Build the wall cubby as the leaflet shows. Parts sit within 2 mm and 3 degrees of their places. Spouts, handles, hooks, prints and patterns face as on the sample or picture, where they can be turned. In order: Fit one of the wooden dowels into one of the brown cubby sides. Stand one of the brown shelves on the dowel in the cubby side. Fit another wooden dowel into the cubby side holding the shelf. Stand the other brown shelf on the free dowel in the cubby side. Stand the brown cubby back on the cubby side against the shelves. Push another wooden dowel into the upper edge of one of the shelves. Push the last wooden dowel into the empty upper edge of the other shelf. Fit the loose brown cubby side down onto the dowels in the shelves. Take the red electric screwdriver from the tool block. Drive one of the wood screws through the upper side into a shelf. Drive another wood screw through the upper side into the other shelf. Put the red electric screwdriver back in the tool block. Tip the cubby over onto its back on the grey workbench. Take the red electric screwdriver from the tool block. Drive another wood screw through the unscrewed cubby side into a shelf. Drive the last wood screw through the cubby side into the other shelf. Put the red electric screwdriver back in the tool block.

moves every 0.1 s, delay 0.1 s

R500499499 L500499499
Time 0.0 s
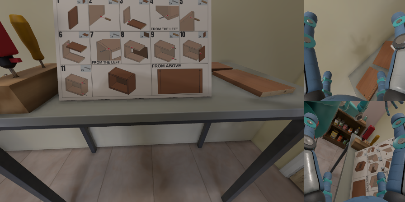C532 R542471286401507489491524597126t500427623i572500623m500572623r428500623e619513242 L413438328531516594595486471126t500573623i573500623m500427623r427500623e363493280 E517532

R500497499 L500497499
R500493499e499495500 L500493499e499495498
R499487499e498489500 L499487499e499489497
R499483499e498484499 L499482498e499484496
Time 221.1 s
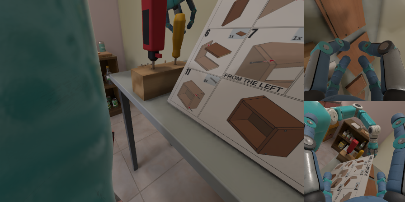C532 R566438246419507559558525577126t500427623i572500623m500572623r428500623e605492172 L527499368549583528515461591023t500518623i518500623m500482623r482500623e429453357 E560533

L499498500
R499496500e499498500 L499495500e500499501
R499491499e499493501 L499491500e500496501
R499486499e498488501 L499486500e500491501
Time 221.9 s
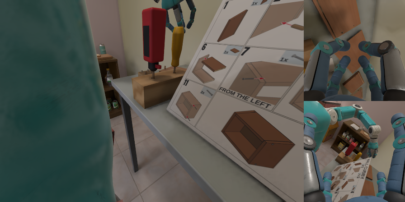C532 R566437246419507559558525577126t500427623i572500623m500572623r428500623e604490173 L527498368549583528515461591023t500518623i518500623m500482623r482500623e429455358 E560533

R499477500e498480501 L500477500e501484501
R499479499e498481500 L500479500e501483501
R499479499e498480500 L499479500e501482501
R499478499e498479500 L499478499e500482501
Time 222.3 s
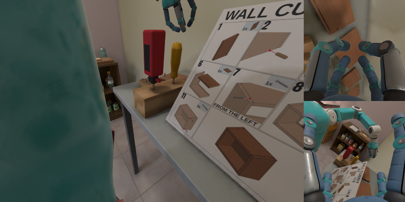C532 R566436246419507559558525577126t500427623i572500623m500572623r428500623e603490174 L527498368549583528515461591023t500518623i518500623m500482623r482500623e429457358 E560533

R500477500e499478500 L499477499e501481501
R500477500e499479500 L499477500e501481501
R499478500e499479501 L500478500e501481501
R499478500e499480501 L500478499e501481501
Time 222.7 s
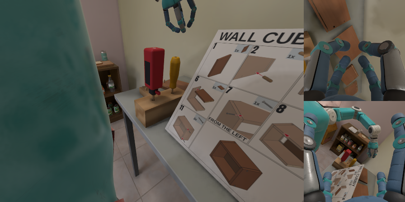C532 R566437246419507559558525577126t500427623i572500623m500572623r428500623e603491174 L527498368549583528515461591023t500518623i518500623m500482623r482500623e429458358 E560533

R499478499e499480500 L499478499e501481500
R500478499e499480500 L499478500e500481500
R500479499e499480500 L499479500e501482501
R499478500e499480500 L499478499e501481501
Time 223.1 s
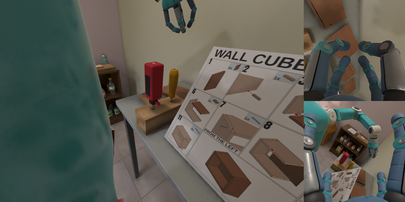C532 R566437246419507559558525577126t500427623i572500623m500572623r428500623e602491174 L527498368549583528515461591023t500518623i518500623m500482623r482500623e429459358 E560533

R499477500e499479501 L499477499e501479500
R499478499e499479501 L499477499e501480500
R499478499e499479500 L500478500e501480501
R499479500e499481500 L500480500e501480501
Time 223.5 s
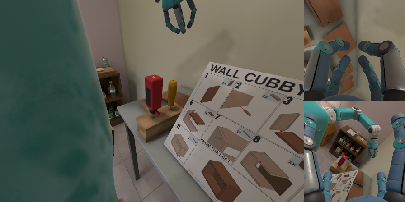C532 R567437246419507559558525577126t500427623i572500623m500572623r428500623e602492174 L527499368549583528515461591023t500518623i518500623m500482623r482500623e429460359 E560533

R499483500e498484499 L499483500e500482500
R499489499 L499489499e500488500
L499494499
R500498500
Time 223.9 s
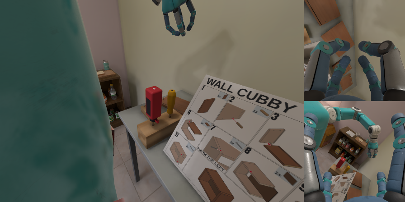C532 R566439246419507559558525577126t500427623i572500623m500572623r428500623e602494174 L527501368549583528515461591023t500518623i518500623m500482623r482500623e429462359 E560533

hold
hold
hold
B498500502
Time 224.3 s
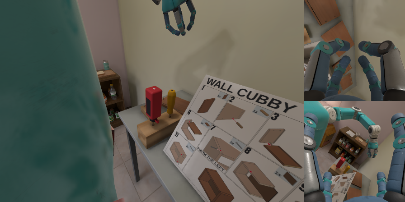C532 R567439246419507559558525577126t500427623i572500623m500572623r428500623e602494174 L527500368549583528515461591023t500518623i518500623m500482623r482500623e429462359 E560533

B491500508
B481500519
L495497498 B469500531
B459500541
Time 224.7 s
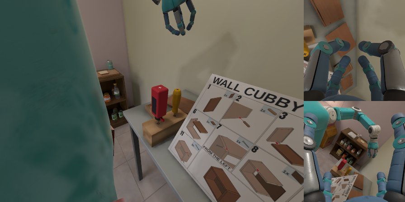C532 R566439246419507559558525577126t500427623i572500623m500572623r428500623e602494174 L527500368549583528515461591023t500518623i518500623m500482623r482500623e432461360 E560533

B450500551
R498498500 L498498499 B443500561
B438500570
B435500576
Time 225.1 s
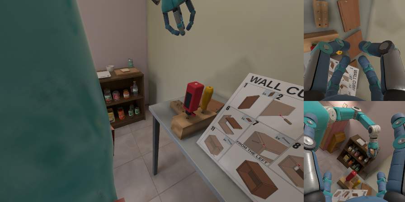C532 R566439247419507559558525577126t500427623i572500623m500572623r428500623e604494174 L527500368549583528515461591023t500518623i518500623m500482623r482500623e434461361 E560533

L499498499 B435501580
L500499500 B437501583
B441501584
L501499501500499501500 B447502580
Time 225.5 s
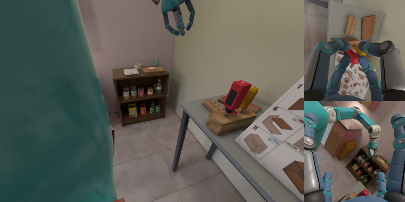C532 R566439246419507559558524577126t500427623i572500623m500572623r428500623e602494175 L527500368549583528515461591023t500518623i518500623m500482623r482500623e429461358 E560533

L501499500 B455503571
B465503563
R503500501 B476503554
L502500501 B488504540
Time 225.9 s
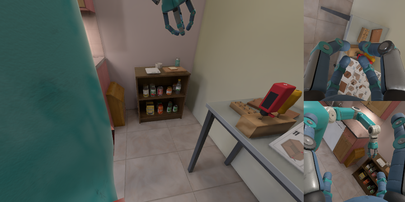C532 R566439246419507559559524577126t500427623i572500623m500572623r428500623e602494175 L527500368548583528514461591023t500518623i518500623m500482623r482500623e430462359 E560533

L503500501 B497504522
R503500500 L504500501500501500500 B501504503
L503499499 B502504486
B504504472
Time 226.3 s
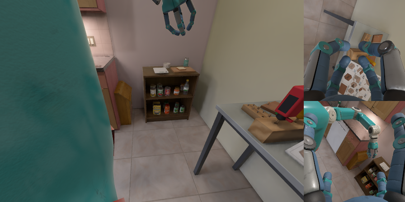C532 R567439246419507559558525577126t500427623i572500623m500572623r428500623e601494174 L527501368548583528515461591023t500518623i518500623m500482623r482500623e429462358 E560533

B505503460
L501499500 B505502451
R503499500 B506501443
R501499499 B508500437
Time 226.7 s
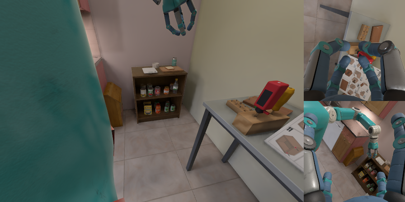C532 R567439246419507559559525577126t500427623i572500623m500572623r428500623e602494174 L528500368548583528515461591023t500518623i518500623m500482623r482500623e430463359 E560533

B508499432
R500499500 L501499499 B508497428
B509494425
R501499499 B509492423
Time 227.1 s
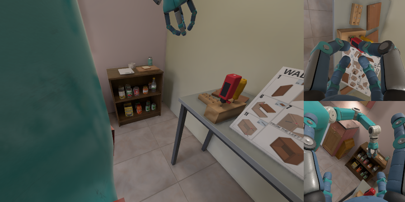C532 R567439246419507559559524577126t500427623i572500623m500572623r428500623e603494178 L528500368548583528515461591023t500518623i518500623m500482623r482500623e426463357 E560533

B509490423
B510488425
B510485430
B509483436
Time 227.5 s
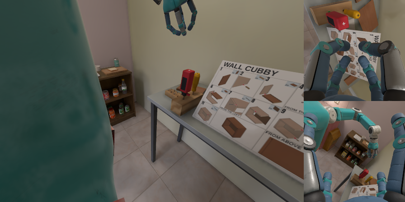C532 R567439246419507559559525577126t500427623i572500623m500572623r428500623e602494174 L528500368548583528515461591023t500518623i518500623m500482623r482500623e430463359 E560533

B508480437
B509477439
R500499499 B509475442
B509473447
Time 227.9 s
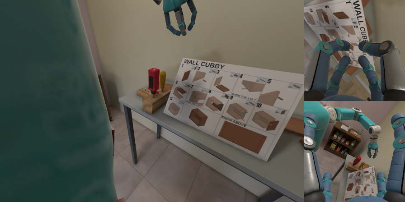C532 R567439246419507559559525577126t500427623i572500623m500572623r428500623e602494177 L528500368548583528515461591023t500518623i518500623m500482623r482500623e427463358 E560533

B510471450
B511469458
L500499500 B510468469
B508467476
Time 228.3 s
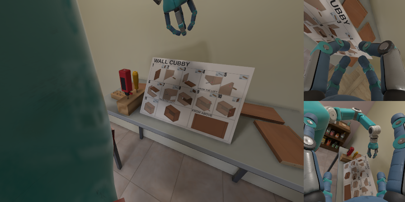C532 R567439246419507559559525577126t500427623i572500623m500572623r428500623e601494174 L528500368548583528515461591023t500518623i518500623m500482623r482500623e430463359 E560533

B507465485
B506464490
B505463496
R499499500 B503462503
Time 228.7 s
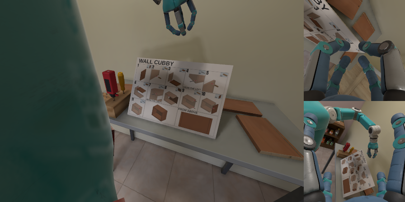C532 R567439246419507559558525577126t500427623i572500623m500572623r428500623e601494174 L528500368548583528515461591023t500518623i518500623m500482623r482500623e429462359 E560533

L497498499 B506462504
B517462501
B532463511
B544464519
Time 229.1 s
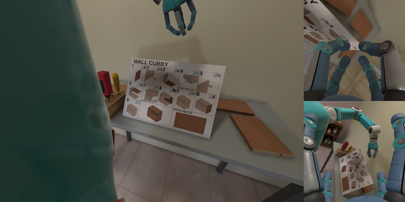C532 R566438246420507559559524577126t500427623i572500623m500572623r428500623e603494175 L528500368549583528515460591023t500518623i518500623m500482623r482500623e431462360 E560533

R506501506 L504502505 B553466521
B558466521
B558467522
B554468522
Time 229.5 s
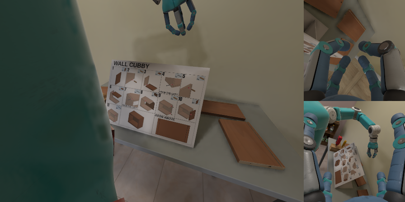C532 R567439246419507559558525577126t500427623i572500623m500572623r428500623e602494174 L527500368548583528515461591023t500518623i518500623m500482623r482500623e430462359 E560533

B546469522
B534469522
B520469523
hold
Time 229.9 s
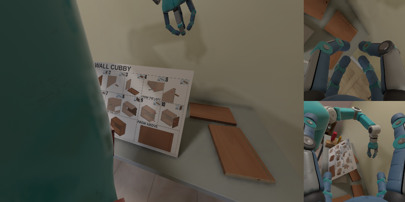C532 R567439246419507559558525577126t500427623i572500623m500572623r428500623e601494174 L527501368548583528515461591023t500518623i518500623m500482623r482500623e428462358 E560533

hold
hold
hold
hold
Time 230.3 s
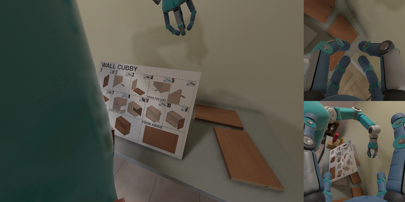C532 R567439246419507559558525577126t500427623i572500623m500572623r428500623e602494174 L527500368548583528515461591023t500518623i518500623m500482623r482500623e430462359 E560533

hold
hold
hold
hold
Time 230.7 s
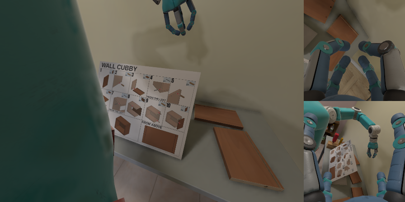C532 R567439246419507559559525577126t500427623i572500623m500572623r428500623e602494174 L527500368548583528515461591023t500518623i518500623m500482623r482500623e430462359 E560533

B500500500
E490502
E466506
E433512
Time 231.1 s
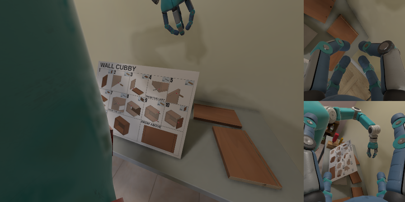C533 R565438251415507552552524582126t500427623i572500623m500572623r428500623e606494182 L517500370546583532508461592023t500518623i518500623m500482623r482500623e420462353 E555533

E402517
E382521
E379521
E395518
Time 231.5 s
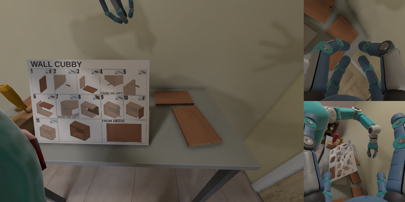C537 R551437277401507513514525596126t500427623i572500623m500572623r428500623e616492231 L458499365529583548470461587023t500518623i518500623m500482623r482500623e377460310 E531538

E425513
hold
hold
hold
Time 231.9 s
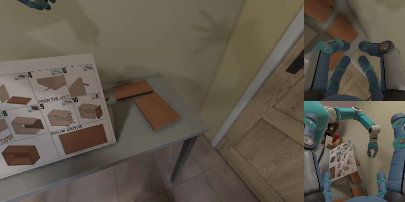C540 R538436289401507488490525596126t500427623i572500623m500572623r428500623e612491260 L426498350516583553449461576023t500518623i518500623m500482623r482500623e361459277 E516540

hold
hold
hold
hold
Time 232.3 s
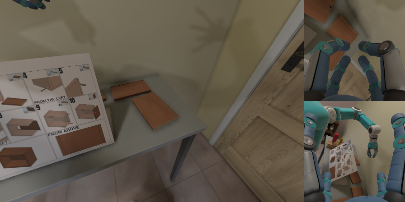C540 R537436289401507487489525596126t500427623i572500623m500572623r428500623e612491261 L425498350516583554448461576023t500518623i518500623m500482623r482500623e360459276 E516540

L508506507498496499500t500509500i509500500m500491500r491500500
L517514515497491498500t500518500i518500500m500483500r482500500
L525520523495487497500t500525500i525500500m500475500r475500500
L530524526494484497500t500527500i528500500m500472500r472500500
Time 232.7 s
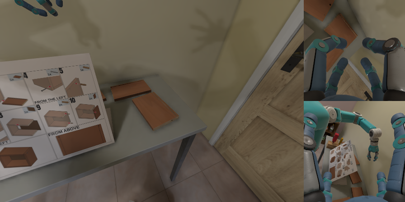C540 R537436289401507487489525596126t500427623i572500623m500572623r428500623e612491261 L431503356512585551439466571052t500534623i532500623m500468623r468500623e367470287 E516540

L533525525494483497500t500527500i529500500m500471500r471500500
L533525522494483496500t500524500i527500500m500473500r473500500
L532526519494483496500t500515500
L531526516494483496500t500508500
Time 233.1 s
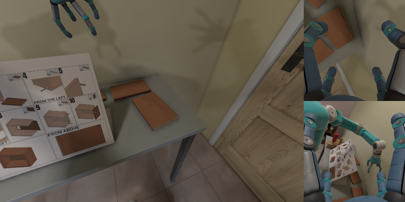C540 R537436289401507487489525596126t500427623i572500623m500572623r428500623e612491261 L445515366504589545421476556114t500564623i564500624m500436624r436500624e384483304 E516540

L531525512495483497500
L530525509494483497500
L530526505494483496500
L530526502494483496500
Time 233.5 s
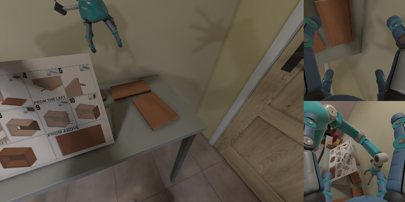C540 R537436289401507487489525596126t500427623i572500623m500572623r428500623e612491261 L458527371498593536408484535120t500567623i567500623m500433624r433500624e400490311 E516540

L530526500494483496500
L529525498494483496500
L529525495495483497500
L529525492495483497500
